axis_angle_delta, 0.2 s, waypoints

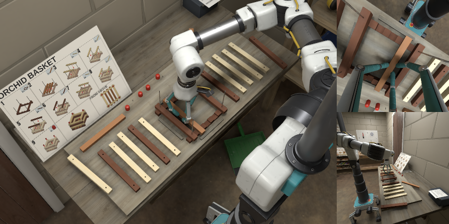R 419 -113 47, 2 5 -100, 0 100 5, 22, tips 0 -20 200, 15 8 198, -15 8 198. Base. Camera -75 430 1264, 38 -36 -85, -70 -71 -1

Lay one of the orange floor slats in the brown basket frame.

position: 0.0 0.1 -0.3; rotation: -0.98 0.02 -0.18 2.8; gripper: 0.8; thumb: 0.0 1.4 -0.5; index: -0.2 -0.9 -0.2; middle: 0.3 -0.9 -0.2
base: 0.0 0.0 0.0
